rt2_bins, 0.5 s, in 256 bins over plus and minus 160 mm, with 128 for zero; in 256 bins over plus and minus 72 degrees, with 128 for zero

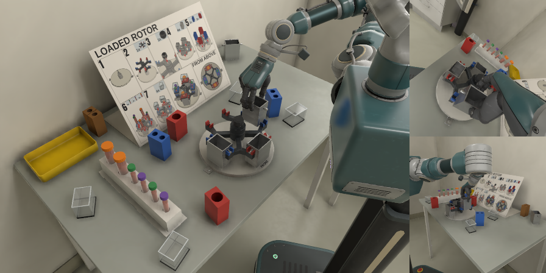R 296 -268 927, -1 0 -100, 52 86 -1, 40, tips 14 19 124, 23 73 125, 6 74 125, -10 43 55, -22 42 50. Base. Camera 263 551 1583, 17 -69 -71, -97 -23 -1

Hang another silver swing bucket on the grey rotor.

0 129 128 89 128 128 128 188 128 128 128 128 128 128 128 128 128 128 128 128 128 128 128 128 128 128
